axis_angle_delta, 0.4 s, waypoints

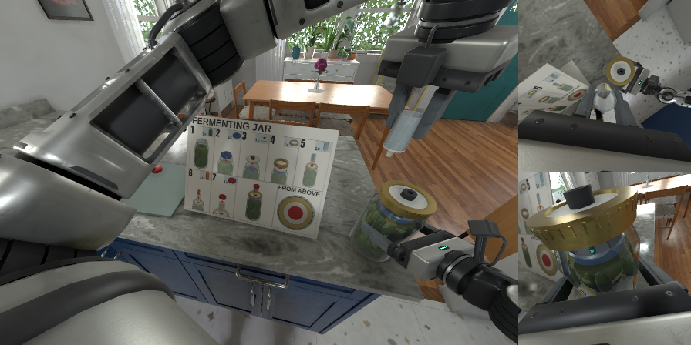R 476 -95 100, 66 67 -34, 72 -70 0, 103. L 462 -24 341, 21 -12 -97, -51 -86 0, 33. Base. Head 31 40. Camera 113 44 461, 65 40 -64, 52 -86 0

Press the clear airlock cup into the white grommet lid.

right position: 0.0 0.0 0.0; rotation: 0.14 0.75 0.65 0.3; gripper: 9.3
left position: 1.5 -6.5 -3.9; rotation: -0.05 -0.13 -0.99 5.2; gripper: 2.3
base: 0.0 0.0 0.0
head: -0.1 -0.1
